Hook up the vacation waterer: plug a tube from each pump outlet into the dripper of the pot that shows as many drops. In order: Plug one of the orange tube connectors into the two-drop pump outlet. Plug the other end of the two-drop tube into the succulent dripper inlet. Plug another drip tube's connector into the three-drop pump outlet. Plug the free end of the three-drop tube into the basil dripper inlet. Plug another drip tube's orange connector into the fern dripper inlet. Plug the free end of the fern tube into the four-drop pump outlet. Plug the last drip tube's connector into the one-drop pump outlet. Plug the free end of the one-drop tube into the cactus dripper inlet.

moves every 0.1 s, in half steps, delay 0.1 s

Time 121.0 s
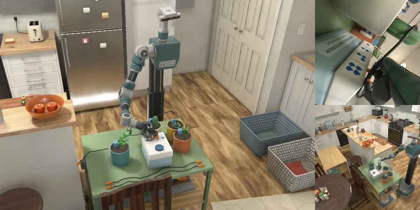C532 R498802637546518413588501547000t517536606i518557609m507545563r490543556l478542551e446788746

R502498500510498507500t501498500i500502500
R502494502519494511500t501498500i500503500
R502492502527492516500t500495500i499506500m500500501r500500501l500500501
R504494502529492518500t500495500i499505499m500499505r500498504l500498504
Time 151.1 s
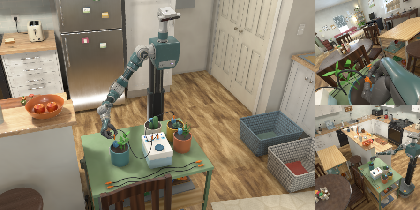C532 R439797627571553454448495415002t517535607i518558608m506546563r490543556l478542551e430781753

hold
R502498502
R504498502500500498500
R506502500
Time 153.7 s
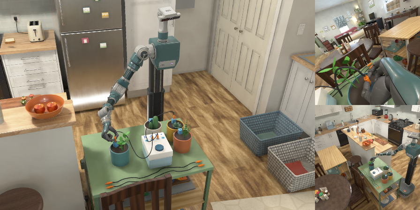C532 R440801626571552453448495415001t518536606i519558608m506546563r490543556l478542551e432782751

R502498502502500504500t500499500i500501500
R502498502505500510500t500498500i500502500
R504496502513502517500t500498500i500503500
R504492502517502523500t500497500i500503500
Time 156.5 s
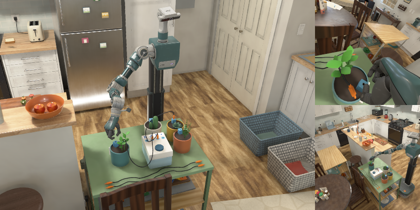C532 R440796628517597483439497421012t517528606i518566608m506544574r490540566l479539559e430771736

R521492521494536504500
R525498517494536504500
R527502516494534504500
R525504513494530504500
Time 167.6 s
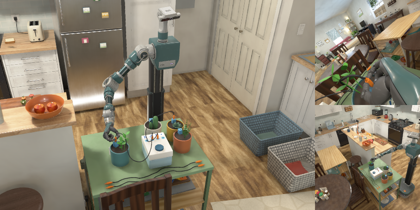C532 R441800625569538439434497425002t518533607i519555607m507545562r490544555l478542550e418772755

hold
R504500504502500504500i501496498r500499500
R506500504511500513500m500500501r500499501e510510499
R504500504521500521500l501500501
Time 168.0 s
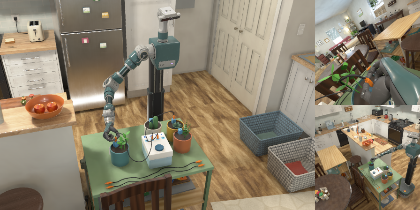C532 R441801625568541439434497425002t519533607i519555607m507545563r490543556l478542551e419772755

R502498502525502525500t500505498
R502498502525502525500
R500500502525500525500
R500500502525500527500
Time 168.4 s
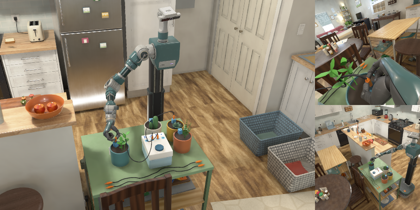C532 R441801625558563448434498425002t518533607i519556607m507545563r490543557l478542552e421774753

R500498504525502527500
R500498504525502525500
R498498504525500525500
R498498504525500525500
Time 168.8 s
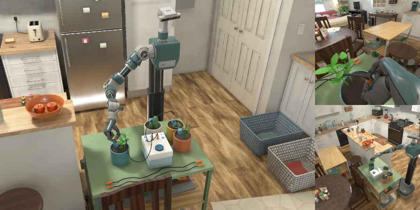C532 R440802626541583463434499425003t518533607i519556608m507545563r490543557l478542552e421769745

R500498504523500525500
R502498502523500525500
R502498504525500525500
R500498504521500523500
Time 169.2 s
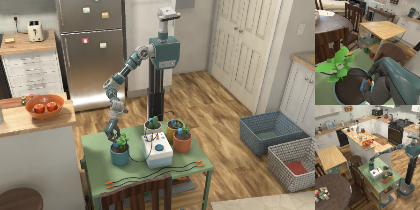C532 R440802626524595479434500425002t518533607i519556608m507545563r490543557l478542552e423765736

R500498504511500513500
R500498506504500504500
R500498506
hold
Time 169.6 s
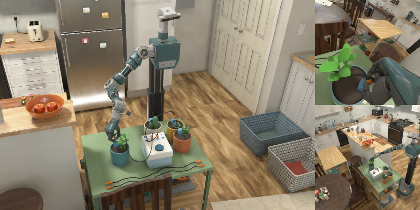C532 R439802626518597484434500425002t518534607i519556608m507545563r490543557l478542552e424764734

hold
hold
R502500502t501507496i501494497m500499502r500500501l500499501
R504500500t501513493i501489494r500499502
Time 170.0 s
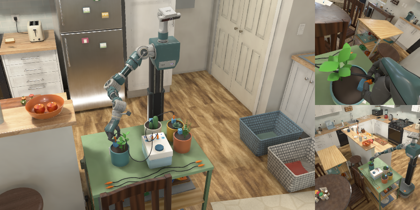C532 R439802626518597484434500425002t518534607i519556608m507545563r490543557l478542552e424764734

R506500500t502519489i503483489r500500501
R506500498t502520488i503482488m500500499r500500499l501501500
Rt502519488l501501499
Rt502519488i504483488m500501499
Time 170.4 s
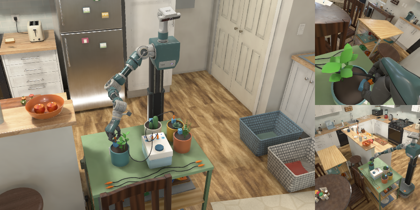C532 R440802626518597484434500425000t519536606i519554607m506544564r490543557l478541552e425764733

Ri503484489m500500499r500501499l500500499
Rt500516490i503486491
hold
hold
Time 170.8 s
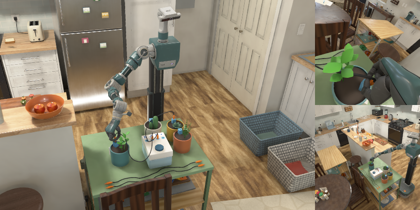C532 R440802626518597484434500425000t520540605i520550606m506545562r490543556l478541551e425765733

R502500502t500517489i503486490
R504500500t499512493i502491494m500500502r500499501l500500501
Rt498501498i500503499m500499507r500496504l501497503
R502498502t497492502i498512501m500499506r500498508l501497506
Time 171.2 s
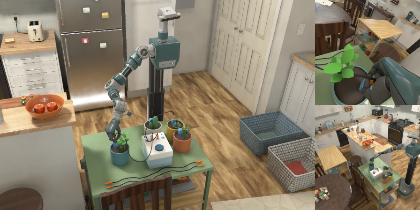C532 R440802625518597484434500425000t520540605i520550606m506545563r490543557l478541552e426765732

R502492504t497491501i498513502m500499510r500499505l501498507
R500486506500500500500t497490501i498510502m500500510r500500503
R498480508t497493501m500500508r500500502
R497478510500500502500t499497500
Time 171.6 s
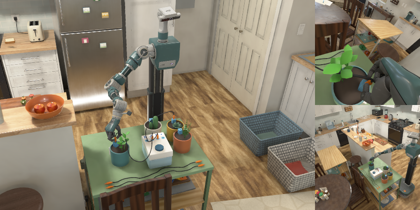C532 R440800626517597485434500425009t517529607i518563608m506544574r490540564l479539559e425764733

R500484508t500501500m500500501r500500502
R502492504500498500500m500500499r500500502
R502498502
hold
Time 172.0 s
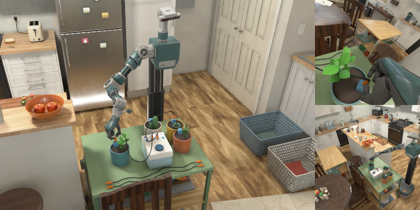C532 R439798627517597485434500425009t517530607i518563608m506544575r490540566l479539559e424763733

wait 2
Rt501504500i501495500
R502498504
Ri501495500
Rt500503500i500495500
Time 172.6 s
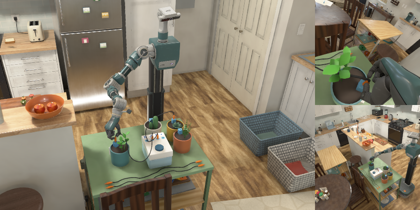C532 R440798627517597485434500425003t518533607i518559608m506544574r490540566l479539559e424763733

Ri500495500
Rt500502500i501495500
Rt500501498i501497498
R502504504t500504497i501495497m500500498r500500498l500501499
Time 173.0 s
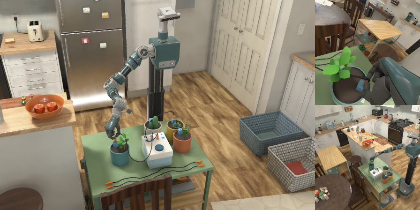C532 R440798627517597485434500425000t518535607i519555609m507543574r490540566l479539559e424763733

R504510504t500505497i501494497m500500497r500500497l500501498
R504514504i501494497m500500497
R504518504t500506498i501493497m500500497r500500497l500500498
R504524504l500500498
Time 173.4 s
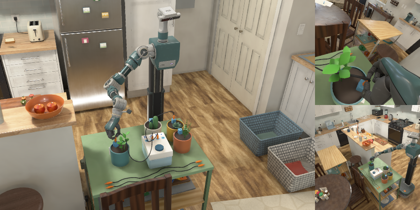C532 R439798627517597484434499425000t518535605i519555607m507544571r490540563l479540557e424764733

R504528504t501507497i501492497m500500498
R504532504t500508497r499501498
R504536504i501491496m500500498l500501499
R504540504t500509497
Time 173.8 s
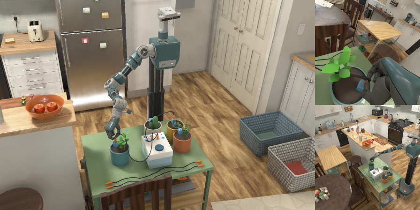C532 R439799627517597483434498425000t518535605i519555606m507544569r490541561l478540556e425764733

R504542504
R504542504t501510497i502489496m500500499r500500499l501500499
R504544504
R506546504t501511497i502488496
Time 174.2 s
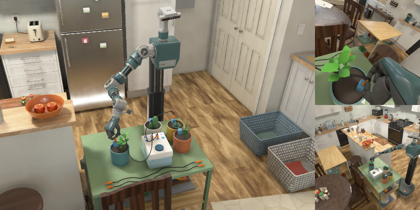C532 R439799627517597483434498425000t518536604i519556606m507544568r490541560l478541555e425764733

R506546504
Rt501512496i502487495m500501499r500501499l500500499
R502548508
Rt500513495i501486494m500500498r500501499
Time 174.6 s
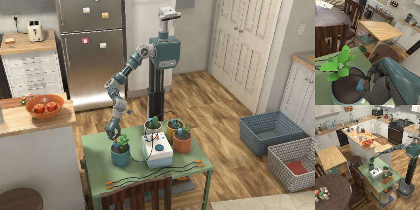C532 R440800626517597482435498424000t519536604i520556606m507544567r490541559l479540554e425764733

hold
Rt500514495i502484494m500500499r500500499l500501499
R497546510
R495546510t500515494i501484493m500501499r500500499
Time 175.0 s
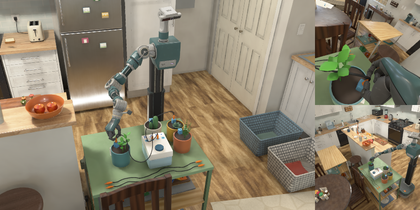C532 R440800626517597482435498424000t520536603i521556605m507544565r490542558l478541553e425764733

R493548512
Rt500516493i502483491r500501499l501500499
hold
R495546512t501518492i503482490m500500499r500501499l500500499
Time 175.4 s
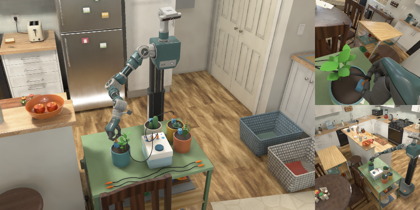C532 R440800626517597482435498424000t520536604i520556606m507545564r490543557l478541552e425764733

hold
hold
R497544510
hold
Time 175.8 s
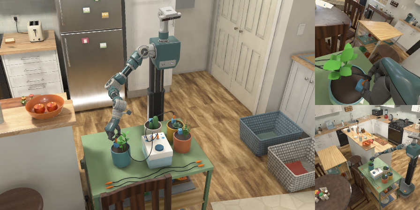C532 R440800626517597482435498424000t520536604i519556606m507545563r490543557l478541551e425764733

hold
hold
hold
R502522506t500517492i504482491r500500499
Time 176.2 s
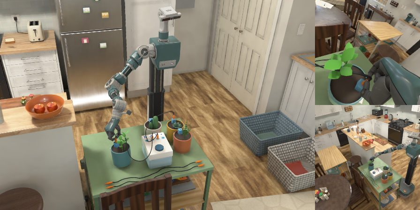C532 R440800626517597482435498424000t520536604i519556606m507545563r490543557l478541551e425764733

R506500502t499512496i502488495m500499502r500499501l501500501
R504494502t498501501i500501499m500499507r500497504l501498503
R502490506t497494501i498510500m500499506r500498508l501498507
R499480510t497491502i498512500m500499508
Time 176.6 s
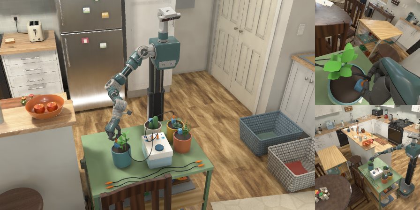C532 R440800625517597485434500424000t520536605i519555607m507544566r490542558l478541552e426764732

R500466508t498492502r500500505
R500460506t499497501i499503501m499500504l500500502
R500454504t500500499
R498452506t500500499i500499500r500500501l500500501
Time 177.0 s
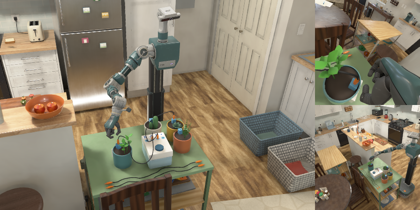C532 R439792626517597485434500425012t517528607i517566608m506543574r490541565l479539559e424761731

R498454506
R500470506
hold
hold
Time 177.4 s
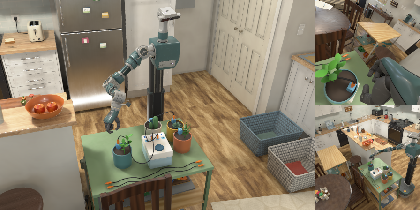C532 R439785627517597485434500425011t517528606i517566608m506543574r490541566l478539559e423759731

hold
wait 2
R500500502
hold
hold
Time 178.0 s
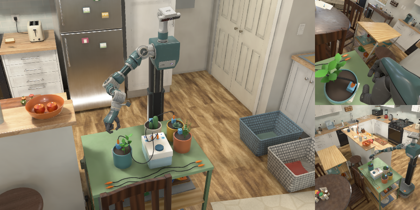C532 R439785626517597485434500425011t517528606i517566608m506543574r490541566l478539559e423759730

hold
R509494511502504502500
R517490519502506504500
R525484527504508504500
R530482534506510504500
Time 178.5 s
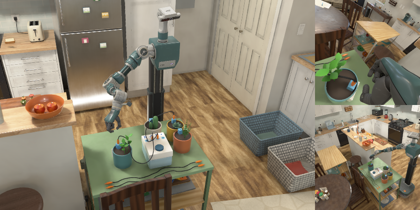C532 R441784629515598486432499427011t517528606i517566608m506543574r490541566l478539559e423760730

R538478538508514506500
R544474542510516509500
R549470549510516509500
R551470551512518509500
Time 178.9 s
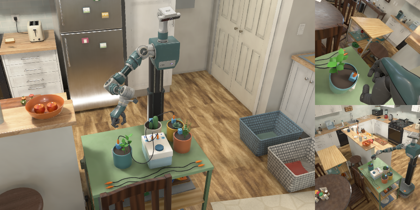C532 R449779637508599490424500434011t517528606i517566608m506543574r490541566l478539559e427761727

R545472547512516509500e523496475
R536478536508512506500
R521488521506508502500
hold
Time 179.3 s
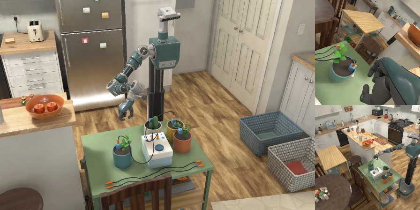C532 R457774646503600495418499443011t517528606i517566608m506543574r490541566l478539559e432760723

hold
R500498504
hold
B499506496
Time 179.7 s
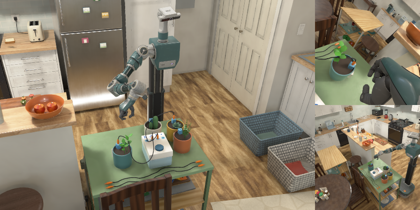C532 R457774646503600497417500444011t517528606i517566608m506543574r490541566l478539559e432760723

B497517490
B495529483
R510494507 B493540476
B491549471
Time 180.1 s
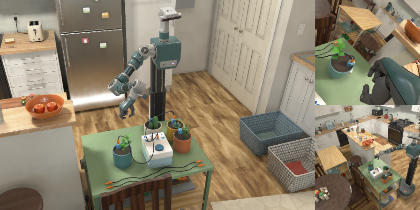C532 R459774652503600497415501447011t517528606i517566608m506543574r490541566l478539559e438760732

B490556466
B490561464
B490563462
B490563462
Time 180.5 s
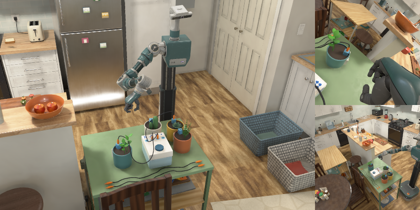C532 R466774671502600496410500456011t517528606i517566608m506543574r490541566l478539559e454760752

B490561462
B490557465
B491551469
B493543474
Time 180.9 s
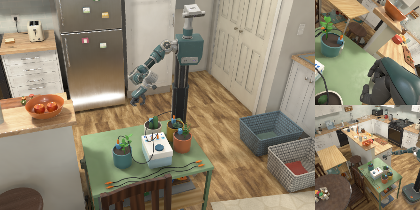C532 R474774687502600496406500465011t517528606i517566608m506543574r490541566l478539559e467760767

B495533480
B496522487
B498510494
B502505495
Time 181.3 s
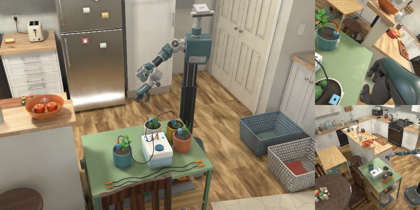C532 R481774696501600496404500471011t517528606i517566608m506543574r490541566l478539559e479760777

B508510490
B516521480
B523532472
B530540465
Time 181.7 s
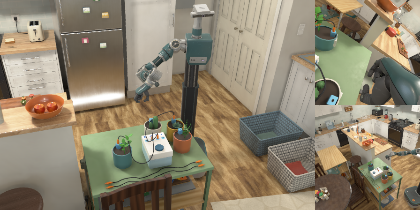C532 R479774697502600496403501476011t517528606i517566608m506543574r490541566l478539559e485760777

B534546459
B537549455
B538550454
B538549454
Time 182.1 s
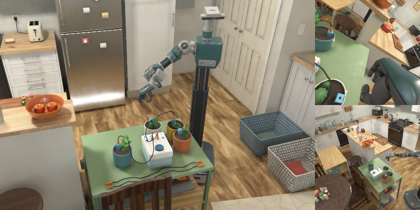C532 R484774695501600496401500486011t517528606i517566608m506543574r490541566l478539559e495760775

B537546456
B533542461
B527536467
B521528474
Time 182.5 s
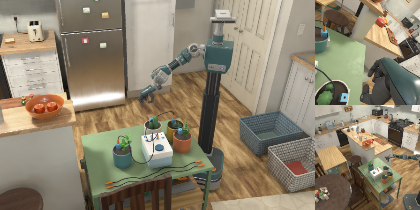C532 R487774692500600496400500499011t517528606i517566608m506543574r490541566l478539559e508760771

B514519482
B507509492
B503505496
B507509493
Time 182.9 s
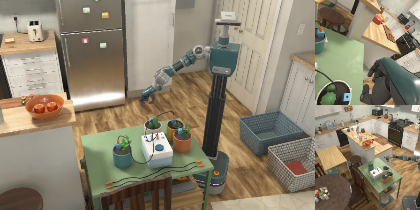C532 R488774691500600496400500505011t517528606i517566608m506543574r490541566l478539559e514760769

B516519486
B525529479
B531537473
B536542469
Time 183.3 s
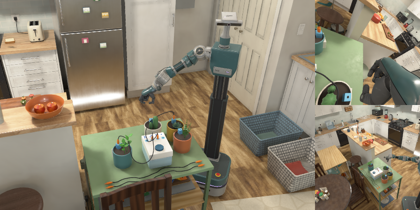C532 R489774690500600495400500509011t517528606i517566608m506543574r490541566l478539559e518760764

B540546466
B542548463
B544549461
R513502475502498502500 B544548461
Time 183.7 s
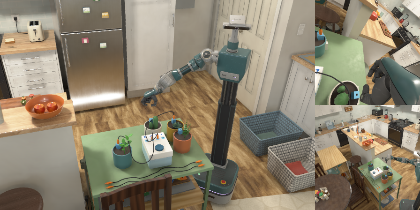C532 R491773684500600495402501519011t517528606i517566608m506543574r490541566l478539559e529760753

B540545468
B535540471
B528533474
B522526479
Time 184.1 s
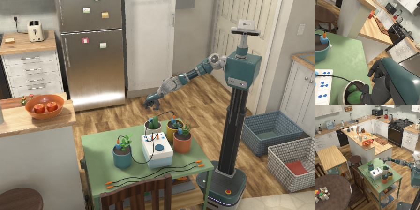C532 R496773671498600496405500530011t517528606i517566608m506543574r490541566l478539559e540760736

B515518486
B508509493
B504505495
B505510493
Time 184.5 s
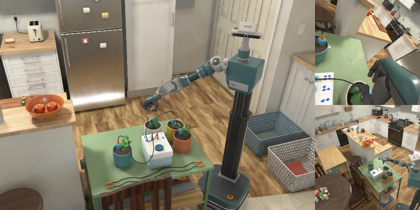C532 R493775669499600496406500533011t517528606i517566608m506543574r490541566l478539559e542760733

B509520488
B515531482
B520541477
B524548472
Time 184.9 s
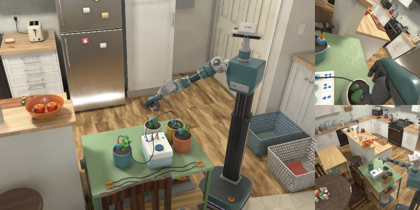C532 R498773668498600495407500537011t517528606i517566608m506543574r490541566l478539559e547761729

B526553468
B528556466
B529557465
B529557465
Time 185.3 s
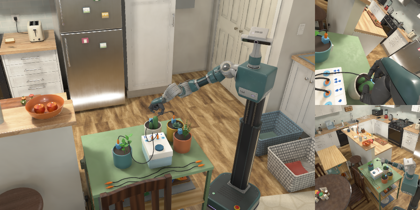C532 R505774660498600496411500545011t517528606i517566608m506543574r490541566l478539559e560761717

B528557466
B527555468
B521546471
B516537477
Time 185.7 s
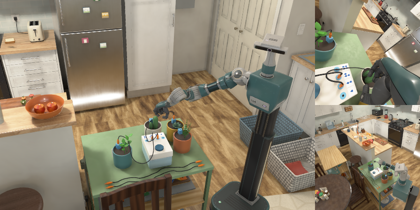C532 R512773649497600497416499554011t517528606i517566608m506543574r490541566l478539559e572760704

B513527483
B510517489
B505507495
hold
